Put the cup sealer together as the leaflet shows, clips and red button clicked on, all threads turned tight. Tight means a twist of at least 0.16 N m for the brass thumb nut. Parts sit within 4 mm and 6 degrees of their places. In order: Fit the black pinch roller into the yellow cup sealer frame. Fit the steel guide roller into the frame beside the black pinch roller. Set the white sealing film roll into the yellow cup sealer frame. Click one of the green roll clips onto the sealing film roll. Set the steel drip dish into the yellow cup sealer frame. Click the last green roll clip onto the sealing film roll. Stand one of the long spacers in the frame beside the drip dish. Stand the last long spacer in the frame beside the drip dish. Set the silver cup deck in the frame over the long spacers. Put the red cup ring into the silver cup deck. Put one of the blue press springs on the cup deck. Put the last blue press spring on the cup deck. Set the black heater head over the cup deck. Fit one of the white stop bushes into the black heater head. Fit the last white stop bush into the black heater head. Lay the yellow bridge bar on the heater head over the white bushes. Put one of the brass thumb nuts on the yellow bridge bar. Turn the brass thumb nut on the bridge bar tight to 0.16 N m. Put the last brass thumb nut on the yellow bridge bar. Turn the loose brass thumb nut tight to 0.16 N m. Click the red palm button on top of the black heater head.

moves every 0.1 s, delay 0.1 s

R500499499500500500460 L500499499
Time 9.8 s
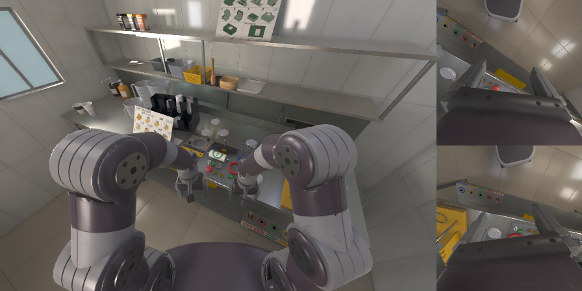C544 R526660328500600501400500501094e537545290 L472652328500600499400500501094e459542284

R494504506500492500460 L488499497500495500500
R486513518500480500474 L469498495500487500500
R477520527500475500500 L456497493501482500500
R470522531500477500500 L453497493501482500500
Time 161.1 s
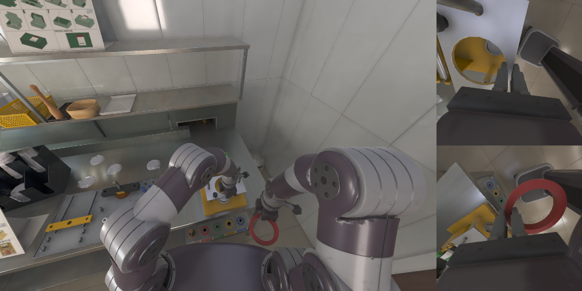C544 R546663311501600502485502401015e546544278 L510681341497600503524503403012e485570304

L499512500
L499505500
hold
hold
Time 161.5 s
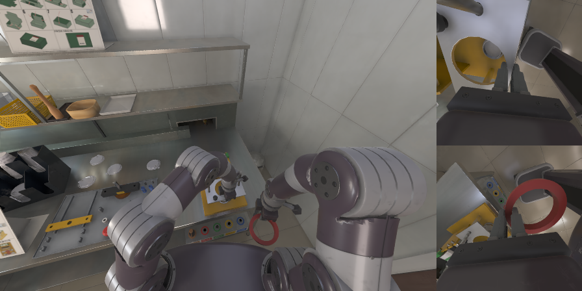C544 R546663311501600502485502401015e546544278 L510687341498600504524504403012e486574306

hold
L499500500500500501517
hold
hold
hold
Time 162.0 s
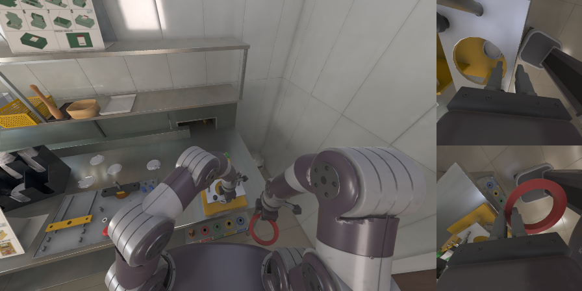C544 R546663311501600502485502401015e546544278 L510688341498600504524504403029e487574306

L499490498
L499475497
L491465491500499500500
L474464481500498500500
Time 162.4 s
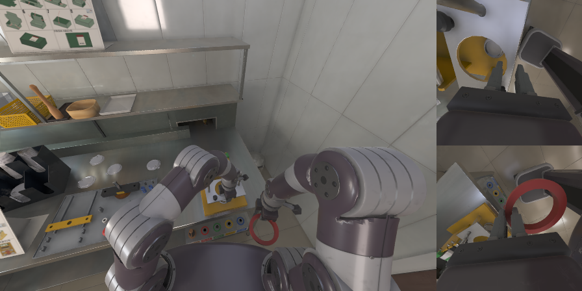C544 R546663310501600502485502401015e546544277 L510683341498600504524504403029e485571304

L460467472499497500500
L452471468499497500500
R490500508500497500500 L449474466499496500500
R476501526500492500500e497502509 L449476466499496501500e467472467
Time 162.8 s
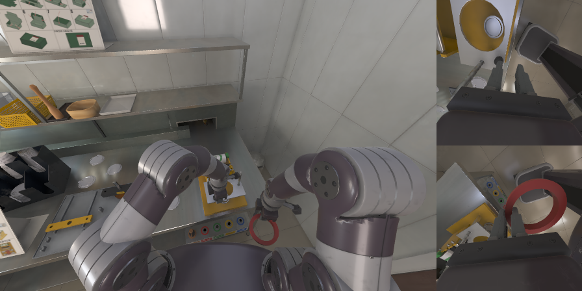C544 R546663311501600502485502401015e546544278 L496669331498600504527504404029e473557293

R465503540500490500500e494507508 L447479473e472473475
R461504546499489501500 L444484483498502501500e474477484
R460504547499488501500e490508522 L441488494497505500500e476483493
R460504546500488501500 L438490504497506500500e478490499
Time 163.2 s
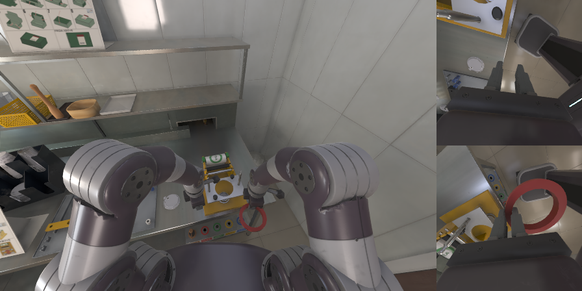C544 R534665325501600501498501400015e541550287 L474660321499600503529504404029e460545282

R460504545500489501500 L438486508498503501500
R460503546500489501500 L440477509499497501500
R464504544501490501500 L455478506499494501500
R468507543501491501500 L478488503
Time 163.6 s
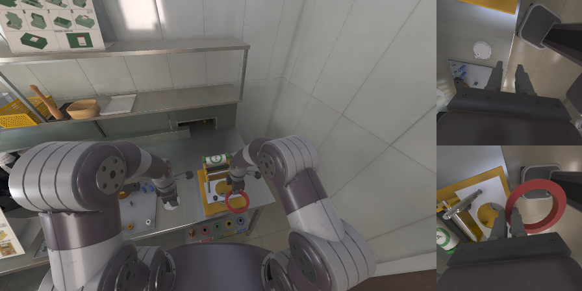C544 R520667341501600499513499401014e533559300 L452655323501600501525501403029e451542278

R475511541501494501500 L495497500
R481515539
R488513531
R494507518
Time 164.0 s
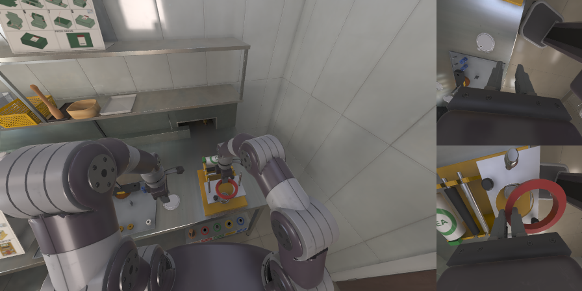C544 R508671360501600499523499403014e526570313 L443651324500600500529500404029e450542278

R498502506501500501500
hold
hold
hold
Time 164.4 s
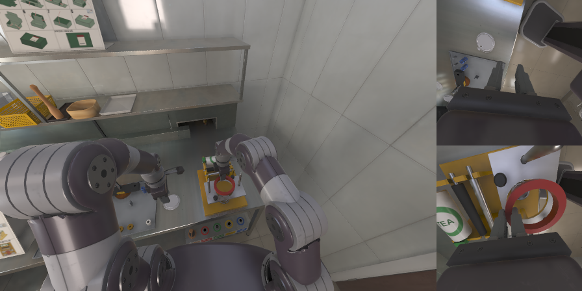C544 R505675366500600500523500403014e525574316 L443651324500600500529500404029e450542277

hold
hold
hold
hold
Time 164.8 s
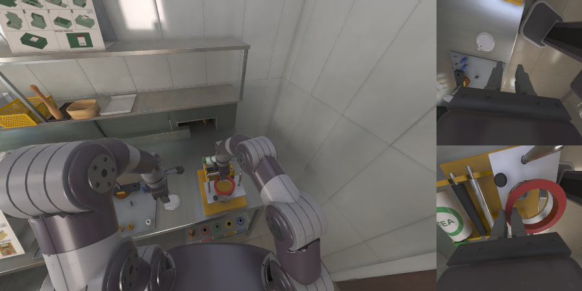C544 R505675367500600500523500403014e525574316 L443651324500600500529500404029e450542278

R500498498 L502499499
L502499499
hold
hold
R501510501
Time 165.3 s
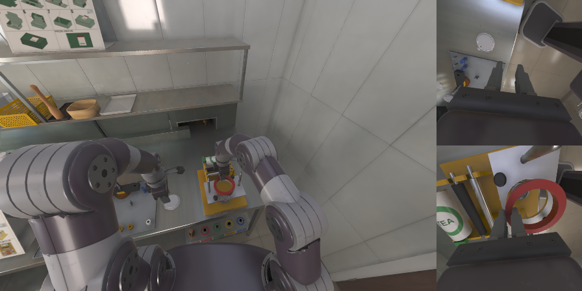C544 R505674366500600500523500403014e525574316 L444651324500600500529500404029e450542278

R501520503
R501519502501500499500
R501512501
R501508498
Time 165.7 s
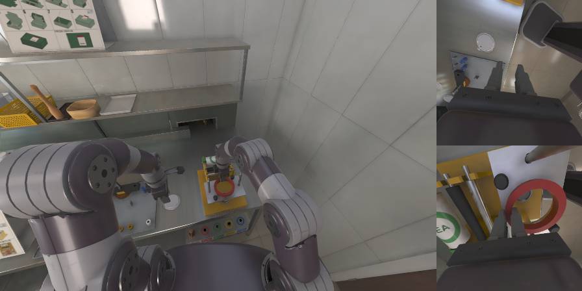C544 R505681368500600500523500403014e524578318 L444651324500600500529500404029e450542278

R501506498
R501504498
hold
hold
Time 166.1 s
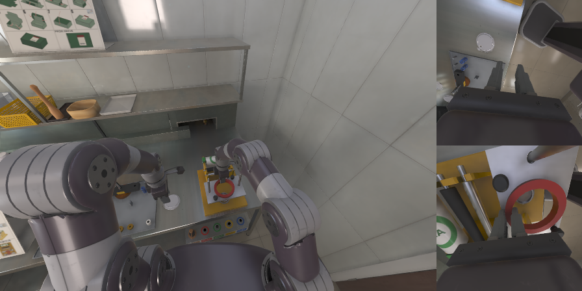C544 R505684368500600501523500403014e523580319 L444651324500600500529500404029e450542278

R500499499500500500516
hold
hold
hold
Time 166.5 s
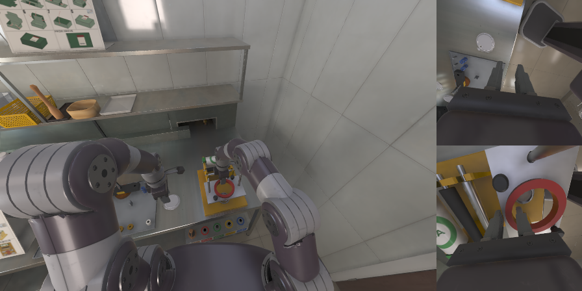C544 R505684367500600500523500403030e523580319 L444651324500600500529500404029e450542278

R501498499 L501499499500502499500
R501492499 L502498499501512496500
R501484499 L502497500503524492517
R500475499 L502498500504530490500
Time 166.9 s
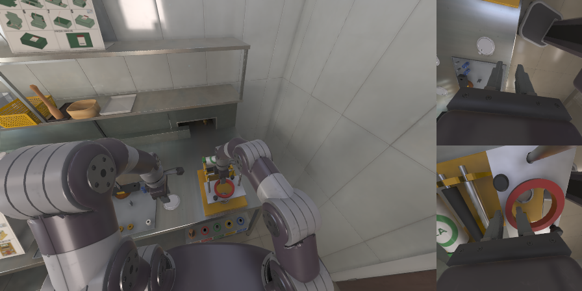C544 R505682367500600500523500403030e523579319 L444651324504600501518500402029e449542277

R500470499 L503499500506531489500e493500504
R500479499 L504499500507531490500
L504498500509531490500
L503498502512530491500
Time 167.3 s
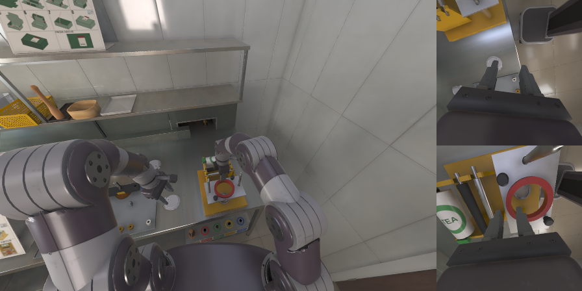C544 R505673368500600501523501403030e525574316 L445651325519598504478508403046e447542278

Re500502501 L502498505515529492500e492501502
L501498506517528494500e491502503
L500498506519527495500e492504502
L498498507521526496500e491505501
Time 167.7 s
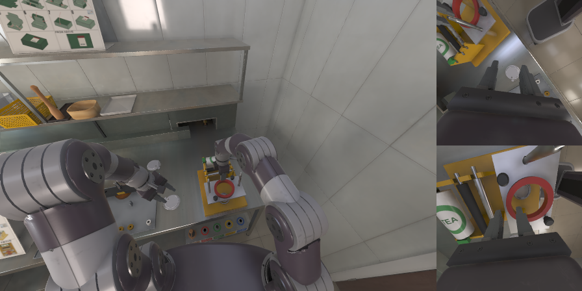C544 R505673368500600500523500403030e525574316 L446651327534593512443531424046e444543279

L496498509522525498500e490504503
L493498511523524501500e490503504
R501499499 L490498512525522504500e491503503
L488497512526521507500e491504501
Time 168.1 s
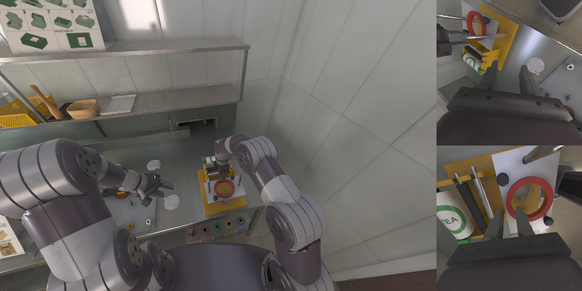C544 R505673368500600500523500403030e525574316 L444649331545586526423551463046e440545280

L486497512526519509500
L483498512526518511500
L479500512525516514500
L472510513521512514500
